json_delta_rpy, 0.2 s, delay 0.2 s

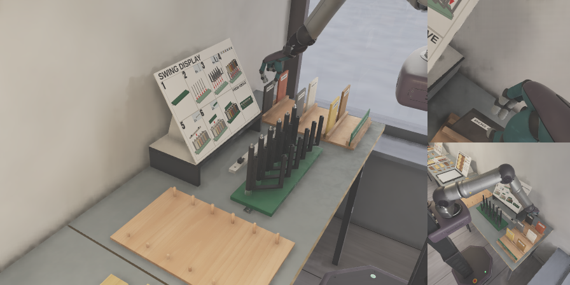R 657 -233 151, 5 0 -100, 100 1 5, 21, tips 15 29 125, 24 65 125, 6 65 125, -10 40 66, -22 39 59. Base. Camera 31 1121 773, 47 -71 -53, -83 -56 1

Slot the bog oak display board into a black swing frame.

{"arm": {"grip": 0.21}}
